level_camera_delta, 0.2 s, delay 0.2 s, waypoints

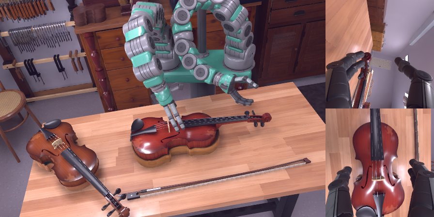R -31 805 835, 35 94 -6, 12 -11 -99, 126, tips 0 -75 146, 12 74 146, -12 74 146. L 294 844 972, 79 13 -59, 17 -98 2, 69, tips 0 43 146, 12 -42 147, -12 -43 147. Camera 969, -7 67 74, 99 11 0

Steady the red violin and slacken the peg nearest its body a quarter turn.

R500487500501501500500t500499500i500500500m500500500 L499500500500500500501t500500500i500500500m500500500
